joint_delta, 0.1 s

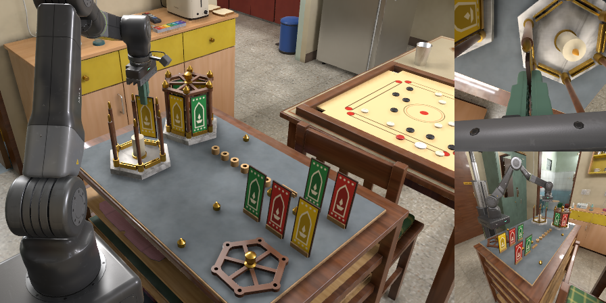R joints -45 46 66 0 68 106, 524 374 194, 0 0 -100, -87 -49 0, 3. Torso joints 505. Base. Camera -136 -717 830, 57 61 -55, 74 -68 0

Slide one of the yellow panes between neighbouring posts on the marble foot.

R500500501500500498497 B500500500
